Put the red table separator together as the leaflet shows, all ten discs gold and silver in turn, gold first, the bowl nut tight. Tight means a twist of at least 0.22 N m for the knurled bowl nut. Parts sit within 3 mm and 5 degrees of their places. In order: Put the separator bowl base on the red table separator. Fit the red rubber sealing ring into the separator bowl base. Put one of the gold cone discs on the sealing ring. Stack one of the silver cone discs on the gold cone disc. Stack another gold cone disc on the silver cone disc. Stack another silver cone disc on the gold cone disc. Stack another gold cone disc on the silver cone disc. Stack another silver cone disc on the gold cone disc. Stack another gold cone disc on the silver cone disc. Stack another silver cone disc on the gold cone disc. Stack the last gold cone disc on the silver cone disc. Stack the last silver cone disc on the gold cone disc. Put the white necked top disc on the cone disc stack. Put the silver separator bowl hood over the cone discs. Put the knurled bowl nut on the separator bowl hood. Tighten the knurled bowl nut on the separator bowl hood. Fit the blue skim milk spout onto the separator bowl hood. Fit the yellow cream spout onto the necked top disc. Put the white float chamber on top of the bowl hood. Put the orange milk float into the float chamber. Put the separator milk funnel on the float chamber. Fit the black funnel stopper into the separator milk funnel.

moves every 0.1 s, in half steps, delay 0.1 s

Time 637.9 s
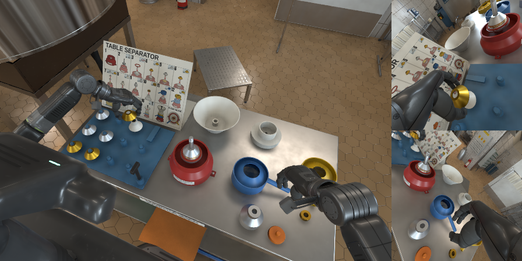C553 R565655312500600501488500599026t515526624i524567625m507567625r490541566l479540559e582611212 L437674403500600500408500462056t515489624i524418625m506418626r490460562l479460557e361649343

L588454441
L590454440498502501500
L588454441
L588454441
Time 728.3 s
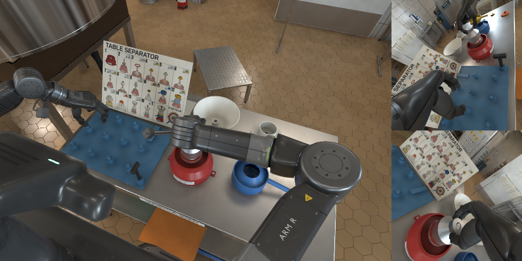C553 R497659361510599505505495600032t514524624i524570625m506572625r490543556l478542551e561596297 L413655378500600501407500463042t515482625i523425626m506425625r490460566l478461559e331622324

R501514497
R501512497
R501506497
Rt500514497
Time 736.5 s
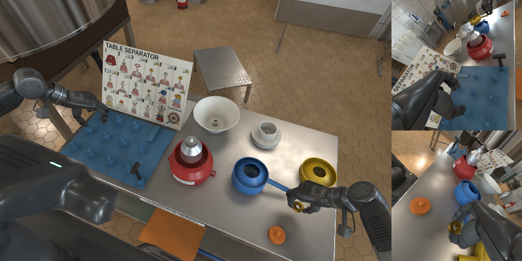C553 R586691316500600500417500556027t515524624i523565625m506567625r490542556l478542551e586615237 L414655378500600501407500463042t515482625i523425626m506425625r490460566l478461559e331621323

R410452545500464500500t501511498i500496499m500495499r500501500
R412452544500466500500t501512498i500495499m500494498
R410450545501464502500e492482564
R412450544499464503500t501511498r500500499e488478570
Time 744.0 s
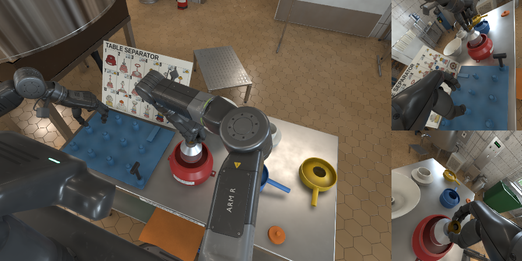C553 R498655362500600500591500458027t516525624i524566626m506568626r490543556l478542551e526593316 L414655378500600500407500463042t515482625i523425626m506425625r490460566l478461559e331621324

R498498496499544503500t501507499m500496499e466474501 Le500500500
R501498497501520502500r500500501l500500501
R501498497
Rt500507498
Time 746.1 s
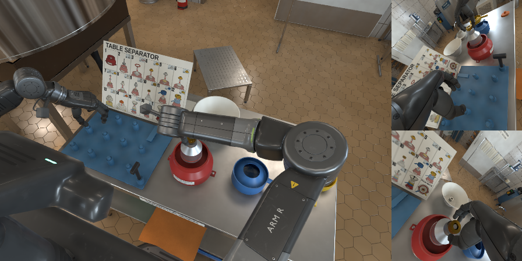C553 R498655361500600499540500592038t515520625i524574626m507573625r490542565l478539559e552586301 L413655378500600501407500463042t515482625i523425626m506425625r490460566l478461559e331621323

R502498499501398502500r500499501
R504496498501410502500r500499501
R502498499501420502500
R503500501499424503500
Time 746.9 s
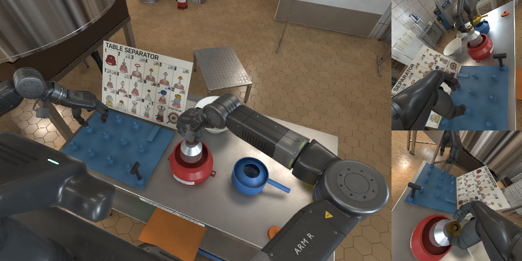C553 R497655361500600500429500570038t515520625i524574626m507573625r490540566l478539559e568598288 L413655378500600501407500463042t515482625i523425626m506425625r490460566l478461559e331621323

R501498497500412500500
R501500497500402500500
R501500497500390500500e434528565
R501498497501384502500
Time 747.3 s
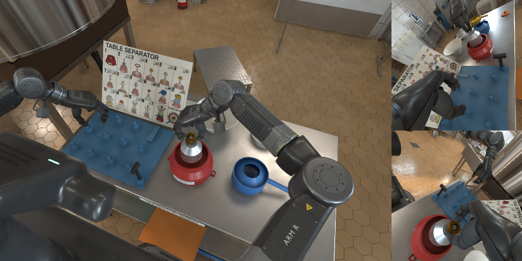C553 R498655361500600499400500503038t515520625i524574626m507573625r490540566l478539559e563609296 L413655378500600501407500463042t515482625i523425626m506425625r490460566l478461559e331621323

R499498498502386499500e407500568
R499498498502422499500
R501496497499466498500
hold
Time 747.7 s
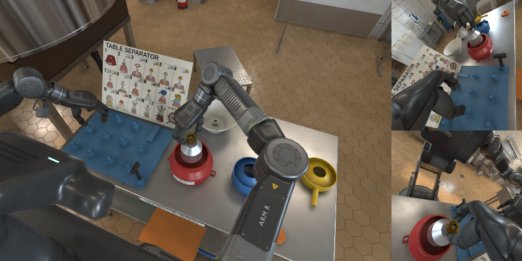C553 R497655361499600500419499441038t515520625i524574626m507573625r490540566l478539559e547611309 L413655378500600501407500463042t515482625i523425626m506425625r490460566l478461559e331621323

hold
hold
hold
R499498498502502499500t500505500i500494500m500496500
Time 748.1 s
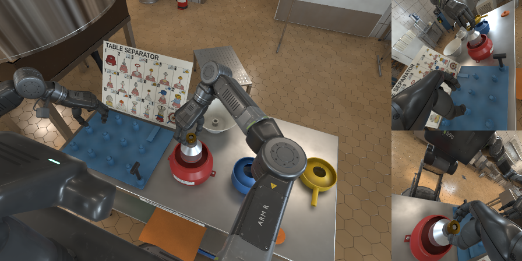C553 R498655361500600500420499440038t515520625i524574626m507573625r490540566l478539559e546610310 L413655378500600501407500463042t515482625i523425626m506425625r490460566l478461559e331621324

R501498497502506499500t500506500m500495500
R503498497500510500500t500506500i500494500m500495500
R501498497500514500500t500503499i500498499m499500500
R501498497500530500500t501508498i500496499m499499499r500500498l501500499
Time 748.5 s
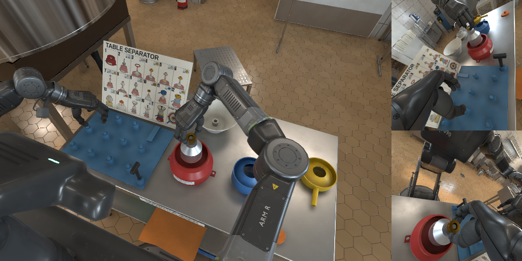C553 R498655361500600500417500444029t515524625i524568626m507568625r490540566l478539559e547610309 L413655378500600501407500463042t515482625i523425626m506425625r490460566l478461559e331621324

R501498497500552500500t502511497i499495498m500497498r500500497l501500497
R501498497500580500500t502511498r500500497e566494450
R502498495500602500500t502512497i499493498m500496499r500500497l501500497
R502498495501606502500t503515496i499492498m500495499r500500497e571476433
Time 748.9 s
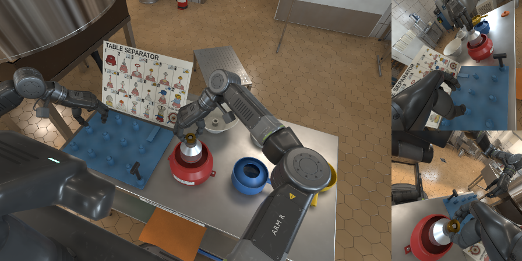C553 R498655361501600500401501486027t514526624i524568625m506568624r490540563l479539557e556611303 L413655378500600500407500463042t515482625i523425626m506425625r490460566l478461559e331621323

R500498496503604501500t504517495i499491498m500494498r500500497l500500498e555454440
R498498496503592501500t504516496r500500497l500500498
R498498496501582502500t504515496l500500498e517442469
R499498498501574502500m500495498r500501497l500501498
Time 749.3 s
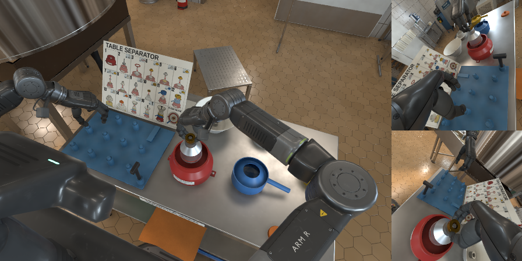C553 R498655361500600500417500555026t514526624i524568625m506567624r490540559l479539554e567602291 L413655378500600501407500463042t515482625i523425626m506425625r490460566l478461559e331621323

R499498498500572500500
R501498497500574500500t504514497i498492498l500501499
R501498497502572499500r499501499l500501499e484474509
R499498498502576499500
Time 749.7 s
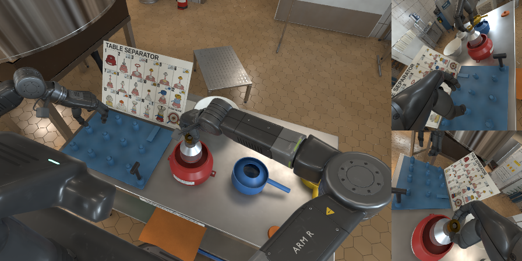C553 R498655361499600499456500590026t515526624i524568625m506567624r490541557l479541552e567591288 L413655378500600500407500463042t515482625i523425626m506425625r490460566l478461559e331621323

R499498498500586500500
R502498499499596498500t504514496i499492498m500496499r500502499l500501499
R500498500501606497500
R500498500501612497500e414482565
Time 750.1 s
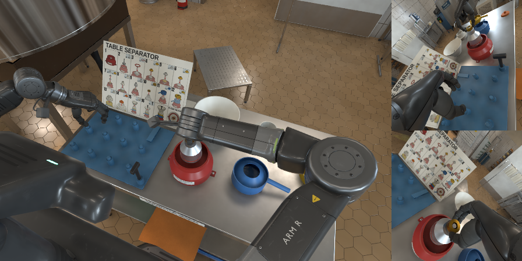C553 R498655361499600499519501598026t515526624i524568625m506567624r490542556l478542551e561588294 L413655378500600501407500463042t515482625i523425626m506425625r490460566l478461559e331621323

R500498500499616498500
R502498499499618498500e408498559
R501498497499618498500
R501498497498616496500
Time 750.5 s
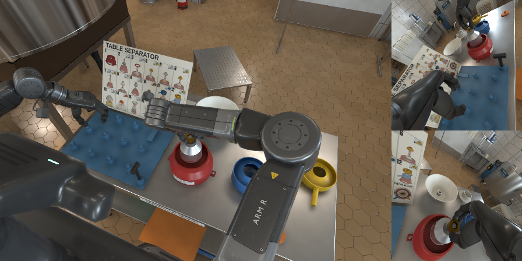C553 R498655361498600501586501551026t515526624i524568625m506567624r490543556l478542551e544586306 L413655378500600500407500463042t515482625i523425626m506425625r490460566l478461559e331621324

R501496497497616499500
R501498497497614499500
R501498497497596499500e449528524
R501496497499570498500e460504513
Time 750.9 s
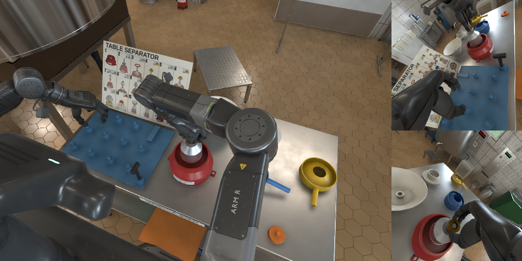C553 R498655361500600500596500471026t516526624i524568625m506567624r490543556l478542551e530593315 L413655378500600501407500463042t515482625i523425626m506425625r490460566l478461559e331621324

R501496497500558500500e465492509
R501498497500556500500e462476503
R501498497500538500500e468472501 Le503508501
hold
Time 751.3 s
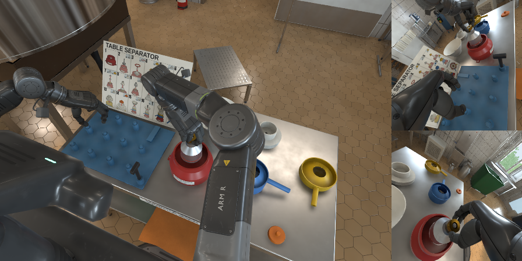C553 R498655361500600500577500437026t516526624i524568625m506567624r490543556l478542551e522592316 L413655378500600501407500463042t515482625i523425626m506425625r490460566l478461559e331621323

R501496497
R502496499501500502500
hold
hold
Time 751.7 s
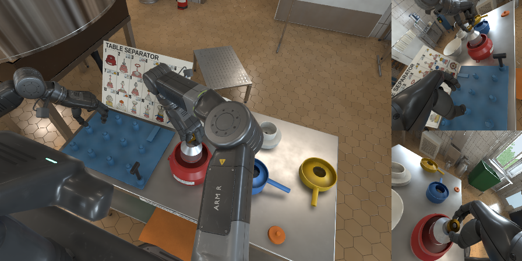C553 R497655361500600500573500432026t516526624i524569625m506567624r490543556l478542551e520590316 L413655378500600500407500463042t515482625i523425626m506425625r490460566l478461559e332622324

R501496497500498500500t501508498i499494499m500497499
R501496497500496500500t500501500i500499500m500499500
R501496497500492500500t500499500i500501500m500501500e505508502
R501498497500484500500t500499500i500502500m500502500e508510503
R503498497500468500500t500499500i500502500m500502500e517514499 Le500500500
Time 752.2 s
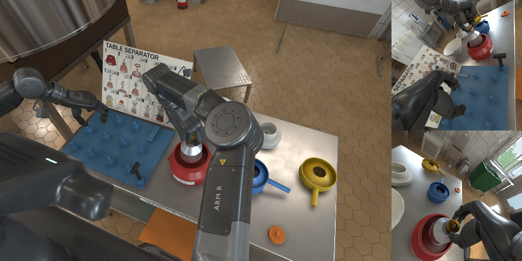C553 R497655361500600500575500434029t515525624i524570626m506568625r490543556l478542551e521590316 L413655378500600501407500463042t515482625i523425626m506425625r490460566l478461559e332622324

R501498497500448500500t500498500i500502500m500503500e525516498
R501498497501422502500t500498500e541516494
R501498497503398501500t500498500r500499501l500499501e543474479
R501498497502388499500t500498500i500501500r500499502e548450469
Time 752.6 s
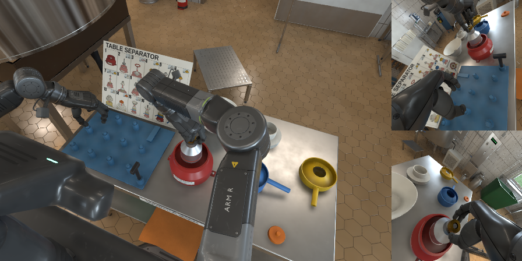C553 R498655361499600499594500467034t515523624i524572626m506572625r490543556l478542551e527593315 L413655378500600500407500463042t515482625i523425626m506425625r490460566l478461559e332622324

R500498496501384497500t500498500m500501500r500498506l501498505
R500498496500386500500m500501501r500499504l501499503
R501498497500386500500l501499505
R501498497500384500500r500500502l500499504
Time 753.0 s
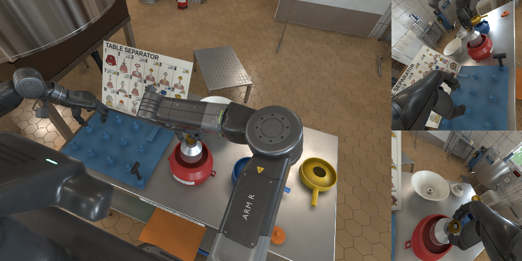C553 R497655361500600500592500539036t515521624i524573626m506572625r490541560l478540554e540585308 L413655378500600501407500463042t515482625i523425626m506425625r490460566l478461559e332623324

R501498497501386502500l500499504
R501498497499386503500r500500502l500500502e583516439
R503498497500392500500r500500502
R504498498501404502500r500500502l501500501
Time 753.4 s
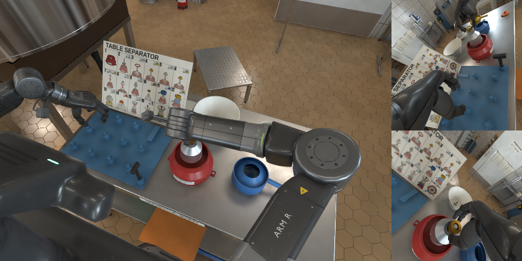C553 R497655361500600499522501598037t515521624i524573626m506573626r490541563l478539559e558587296 L413655378500600501407500463042t515482625i523425626m506425625r490460566l478461559e332623324

R502500499501416502500r500500502
R503498501499422503500
R503498501499424503500r500499501
R503498501501426502500
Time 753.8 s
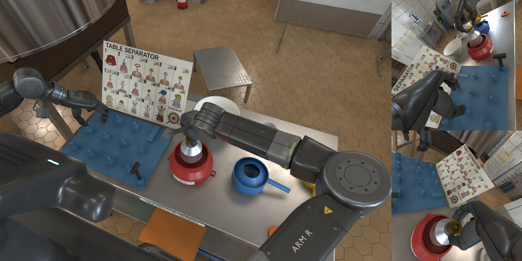C553 R497655361501600500457501590037t515521624i524573626m506573626r490541565l479539560e567592288 L413655378500600501407500463042t515482625i523425626m506425625r490460566l478461559e331622324

R502500499501426502500
R504498498500422500500
R501498497500414500500
R501500497500406500500
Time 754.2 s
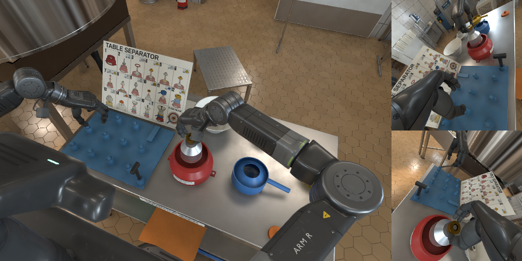C553 R498655361500600500416500555037t515521624i524573626m506573626r490540566l479539560e568602290 L413655378500600501407500463042t515482625i523425626m506425625r490460566l478461559e331622324

R499500498500396500500
R502498499500388500500e427520568
R501498497500384500500
R501498497500398500500
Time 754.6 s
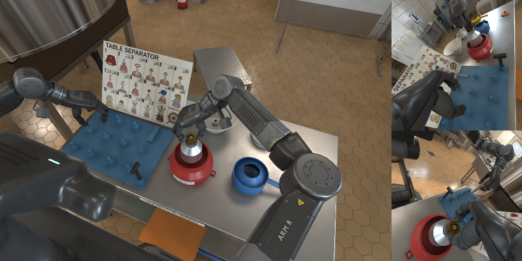C553 R498655361500600500401500483037t515521624i524573626m506573626r490540566l479539560e557611301 L413655378500600501407500463042t515482625i523425626m506425625r490460566l478461559e332622324

R501498497500440500500
R503498497
hold
hold
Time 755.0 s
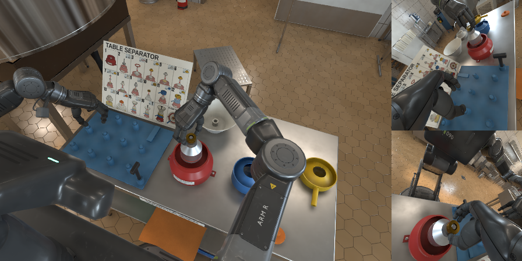C553 R497655361498600500420499440037t515521624i524573626m506573626r490540566l479539560e546612310 L413655378500600501407500463042t515482625i523425626m506425625r490460566l478461559e332622324

hold
R499498498501502497500i500498500m500498500e498490501
R499498498501504497500t500504500i500494500m500494500
R501496497500508500500
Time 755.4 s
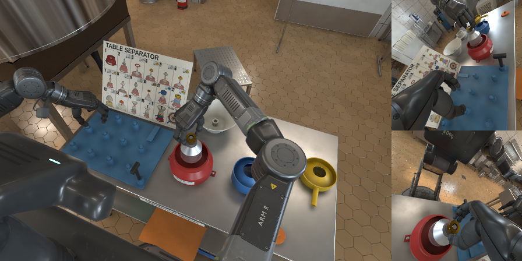C553 R498655361500600500420500440037t515521624i524573626m506572626r490540566l479539560e546611310 L413655378500600500407500463042t515482625i523425626m506425625r490460566l478461559e332622324

R503498497500516500500t500504501i500496500m500496500
R501498497501532502500t500503499m500499499
R501498497501552502500t501511498i499495499m500496498r500501498l500500498
R501498497500580500500t502518495i499492497m500493497r500500497l500500497e565496453
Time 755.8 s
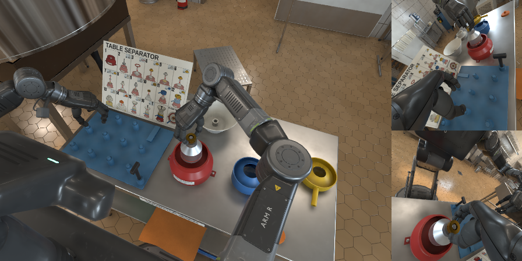C553 R498655361500600500413500451029t515523625i524568626m506567625r490540566l479539560e549611307 L413655378500600500407500463042t515482625i523425626m506425625r490460566l478461559e332622324

R501498497500600500500t503516496r500500497l501500497
R502498495500608500500t504517496i499491498m499492498r500500497l501501497e571476433
R500498496501606502500t504516496r500500497e555452440
R498498496503594501500r500500497l500500498
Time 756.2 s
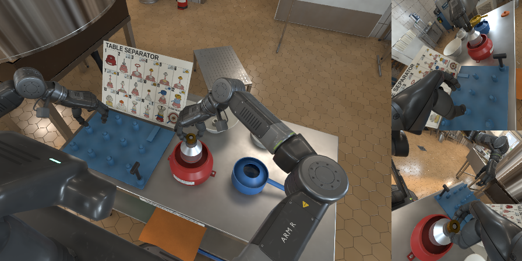C553 R498655361501600499401501516026t513525624i524567625m506566624r490540562l479539556e563609296 L414655378500600500407500463042t515482625i523425626m506425625r490460566l478461559e331622324

R498498496503582501500t504514497i499492498m500494498r500500497l500500498
R500498496501576502500t504512497i499493498m500495498l500500498e504436479
R500498496501574502500t504511498m500496499r500501498l500501498
R500498496500572500500t504510498i499494499l500501498e490458498
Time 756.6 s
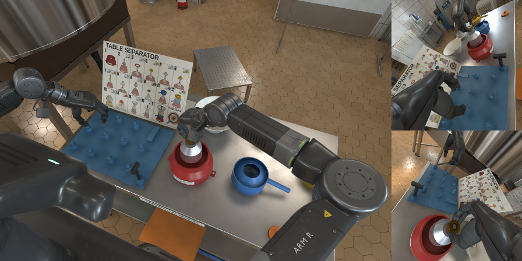C553 R498655361500600500430500571026t514525624i524566625m506565625r490540559l479540553e568596288 L413655378500600500407500463042t515482625i523425626m506425625r490460566l478461559e331622324

R501498497500572500500i499495499m500497499r499501498e487484510
R501498497500576500500t504509498r499501499l500501499
R499498498499586498500
R499498498499596498500t503508498m500497499r500502499
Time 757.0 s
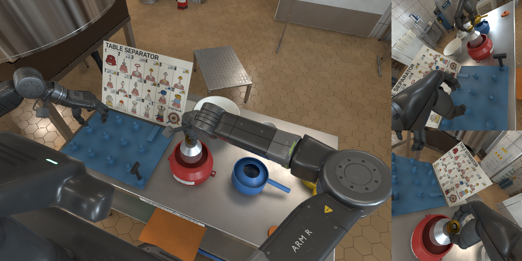C553 R498655361499600499469500595027t514524624i524567626m506565625r490541557l479541552e565590289 L413655378500600501407500463042t515482625i523425626m506425625r490460566l478461559e332622324

R497498499501604497500e431480558
R499498498501612497500t503509498
R499498498501616497500t503511498e407486563
R501498497499618498500t503512498i499494498m500496499
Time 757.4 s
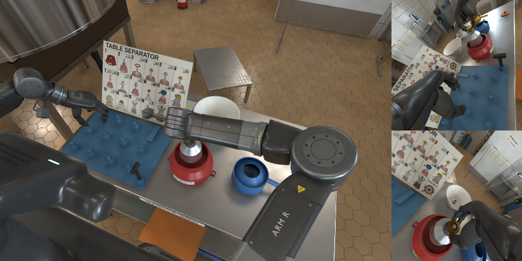C553 R498655361499600500548501588027t515524624i524567626m506565625r490543556l478542551e553587300 L413655378500600500407500463042t515482625i523425626m506425625r490460566l478461559e332623324

R501498497499618498500e410510554
R499498498499616498500t503511498
R499498498499616498500
R501498497498614501500t503510498e441550536
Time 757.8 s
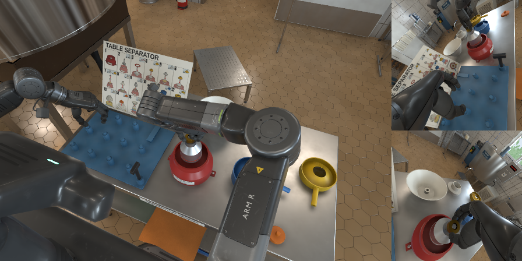C553 R498655361499600500598501521026t515525624i524567625m506565625r490543556l478542551e535588311 L413655378500600501407500463042t515482625i523425626m506425625r490460566l478461559e332623324

R501498497498594501500m500496499e452532525
R501498497499570498500e458504514
R501498497499558498500e465496509
R500498496500552500500t502508499i499495499m500497499e465482504 Le500498500
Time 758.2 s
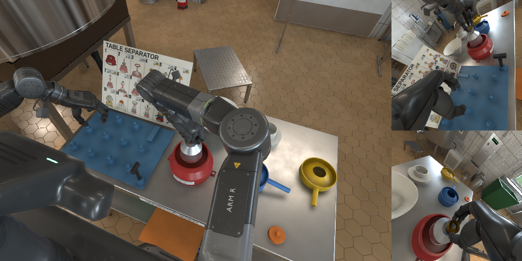C553 R498655361499600500591500459027t515524624i524567625m506565625r490543556l478542551e526594316 L413655378500600501407500463042t515482625i523425626m506425625r490460566l478461559e332622324

R501498497500540500500t502507499m500498499e467470499 Le500502500
Rr500500501
Rt502506499i499495499l500500501
R501498497501500502500r500499501
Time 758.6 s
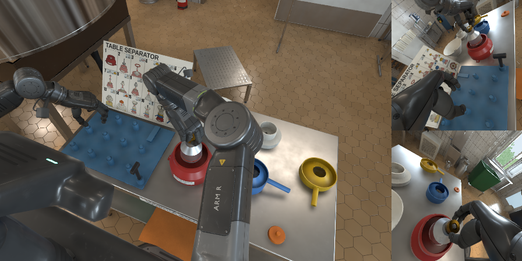C553 R498655361500600500573500432027t515524624i524567625m506566625r490543556l478542551e520590316 L413655378500600501407500463042t515482625i523425626m506425625r490460566l478461559e332623324

hold
hold
R502498499500498500500t501503500i500498500m500499500
R502498499500496500500t500499500i500501500m500501500r500501500
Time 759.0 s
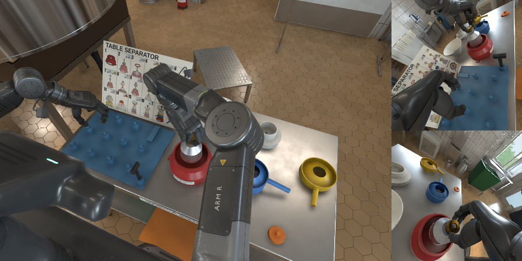C553 R498655361500600500573500432027t515524624i524567625m506566625r490542557l478542552e520590316 L413655378500600501407500463042t515482625i523425626m506425625r490460566l478461559e332623324

R501498497500494500500e504506500
R501498497500490500500t500498500i500502500m500502500e505510502 Le500494500
R501498497500476500500t500498500i500502500m500502500e513512499
R501498497500458500500t500496500i500503500m500503500e519512498
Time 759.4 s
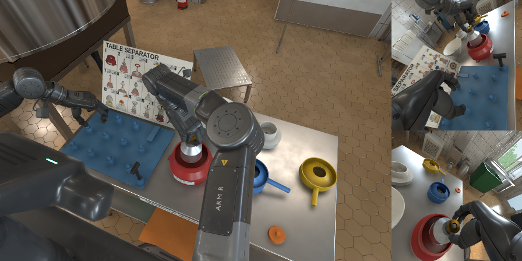C553 R498655361500600500575500434030t515523625i524569626m506567625r490543557l478542552e521591316 L413655378500600500407500463042t515482625i523425626m506425625r490460566l478461559e332623324

R501500497500432500500t500497500i500503500m500504500e533520497
R502498499502404499500e542490486
R501496497503390501500m500501500e544458475
R500498496500384500500m500501500r500499502l500500501
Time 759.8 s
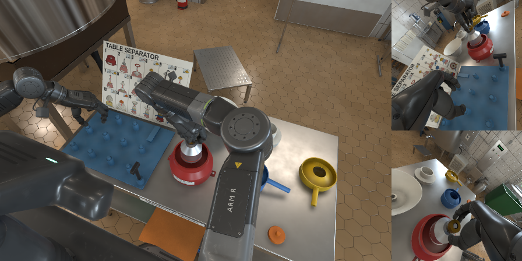C553 R498655362500600500597500478038t515519625i524573626m506572625r490543557l478542552e528592315 L413655378500600501407500463042t515482625i523425626m506425625r490460566l478461559e331622324

R500496496500384500500t500501500r500497504l501498505
R501500497500386500500r500499503l500499504
R502498499500386500500r500500502
R503498497500386500500r500500502l500500502e587504444
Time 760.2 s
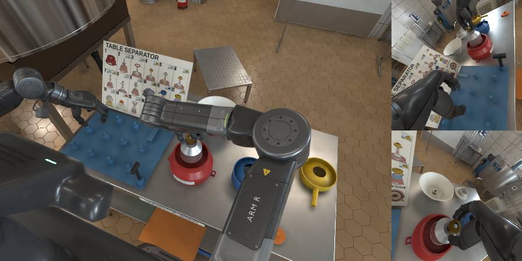C553 R497655361500600500587500550038t515520625i524573626m506573625r490541560l478540555e543586307 L413655378500600501407500463042t515482625i523425626m506425625r490460566l478461559e332622324

R503498497501386502500
R501498497501388502500r500500502e578518439
R501498497501396502500r500500502l501500501
R502498499501410502500r500500502
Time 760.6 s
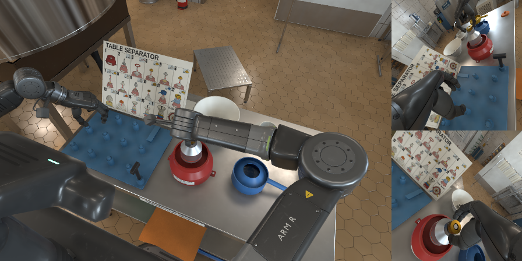C553 R497655361501600500510500599038t515520625i524573626m506573625r490541563l478540558e560588294 L413655378500600501407500463042t515482625i523425626m506425625r490460566l478461559e331622324

R503498501501422502500r500500502
R503498501499426503500l500499501
R502498499499426503500r500499501
R502498499501428502500
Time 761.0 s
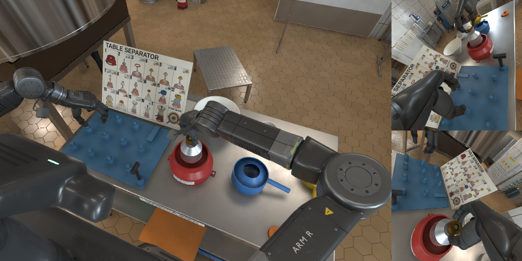C553 R497655361500600500450500587038t515520625i524573626m506573625r490541565l479540559e567593288 L413655378500600501407500463042t515482625i523425626m506425625r490460566l478461559e331622324

R504498498500426500500
R504500498500420500500
R501500497500412500500
R499500498500402500500
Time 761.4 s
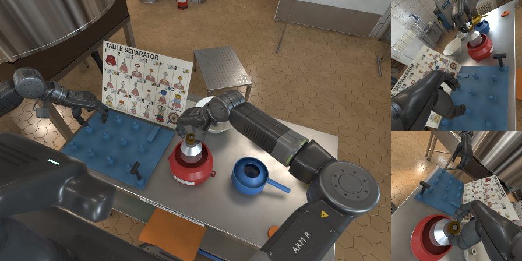C553 R498655361500600500412500548038t515520625i524573626m506573625r490540566l479539559e567604291 L413655378500600501407500463042t515482625i523425626m506425625r490460566l478461559e331622324

R499498498500392500500e437528562
R501498497500386500500
R501498497500384500500
R501498497500416500500e425496549
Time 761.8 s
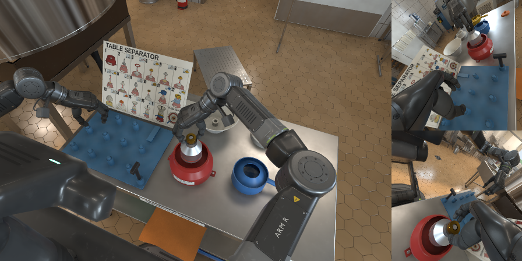C553 R498655361500600500401500484038t515520625i524573626m506573625r490540566l479539559e555611303 L413655378500600501407500463042t515482625i523425626m506425625r490460566l478461559e331622324

R501498497500464500500
R503496497501492497500
R503498497
Rt500502500i500497500m500499500
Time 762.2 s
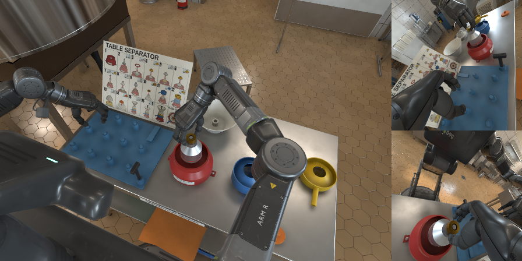C553 R497655361499600500420499440038t515520625i524573626m506573625r490540566l479539559e546611309 L413655378500600501407500463042t515482625i523425626m506425625r490460566l478461559e331622324

Rt500506500i500494500m500495500
R501498497500502500500i500494500
R501498497500508500500t500500499m500495500
R501498497500512500500t501504499i499498499m500500499
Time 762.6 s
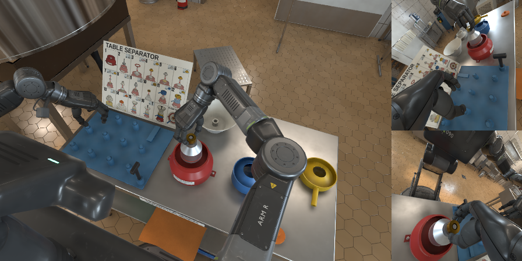C553 R497655361500600500420500441030t515523625i524568626m506569625r490540566l479539559e546610309 L413655378500600500407500463042t515482625i523425626m506425625r490460566l478461559e331622324

R501498497500526500500t501511498i499496499m500498499r500500498l500500498
R501498497500544500500t502518496i499493498m500496498r500500497l501500497
R503498497502572499500t502519495i499491497m500493498r500500497e562496456
R501498497502598499500t502511498i499493498m500496499r500500497l501501497
